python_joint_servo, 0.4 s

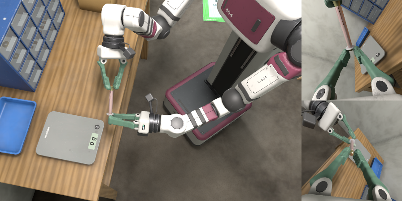R joints 43 2 109 35 -103 136, 566 -69 966, 48 59 -65, 88 -31 37, 10. L joints 26 -4 63 -90 31 37, 614 5 893, 76 -65 0, -42 -49 -77, 11. Torso joints 681. Camera 683 283 1722, -23 -29 -93, -83 56 3
right.servo_j([0.747, 0.038, 1.904, 0.609, -1.795, 2.367])
right.gripper.move(0.010)
left.servo_j([0.458, -0.078, 1.103, -1.564, 0.537, 0.639])
left.gripper.move(0.011)
torso.move(0.681)

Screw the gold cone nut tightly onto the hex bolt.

right.servo_j([0.747, 0.039, 1.906, 0.610, -1.793, 2.462])
right.gripper.move(0.020)
left.servo_j([0.457, -0.079, 1.104, -1.564, 0.535, 0.641])
left.gripper.move(0.000)
